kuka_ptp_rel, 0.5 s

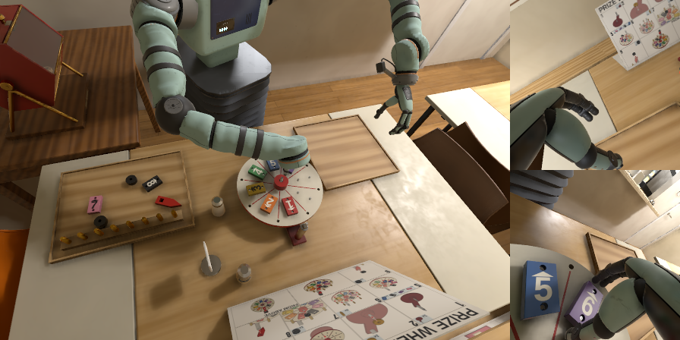R joints 70 38 -65 72 131 -81 -53, 512 -73 71, 1 0 -100, -37 93 0, 69, tips 13 -1 104, 18 78 105, 3 84 105. L joints 98 65 -101 87 -87 31 -157, 623 193 192, -7 -29 -96, -97 25 -1, 58, tips 13 -4 105, 18 -75 105, 4 -75 105. Torso joints 215. Base. Camera 765 -479 706, -40 39 -83, 62 78 7

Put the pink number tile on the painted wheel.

R: PTP_REL {A1 -1.11, A2 10.11, A3 2.29, A4 10.28, A5 5.76, A6 -5.54, A7 0.77}
R: GRIP(65.7)
R: SET_thumb({thumb_x 0.0, thumb_y -0.4, thumb_z 0.2})
R: SET_index({index_x 0.1, index_y 0.4, index_z 0.2})
R: SET_middle({middle_x 0.3, middle_y -7.2, middle_z 1.4})
L: PTP_REL {A1 0.04, A2 -0.02, A3 -0.03, A4 0.02, A5 -0.06, A6 0.00, A7 0.09}
L: GRIP(58.5)
